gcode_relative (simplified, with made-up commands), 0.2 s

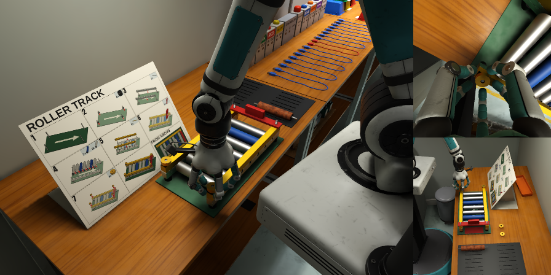R 351 149 79, 0 0 -100, -16 -99 0, 41, tips 0 -29 146, 28 -10 146, 18 23 146, -16 23 146, -27 -8 146. Base. Camera -41 501 662, 60 -50 -63, -65 -76 -1

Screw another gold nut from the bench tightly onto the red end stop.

G91 G1 X0.0 Y0.0 Z0.0 A0.0 B0.0 C0.0 S42.1
M100 (index) -0.7 2.0 0.6
M100 (middle) -0.3 -1.7 0.9
M100 (little) 0.7 0.3 1.0
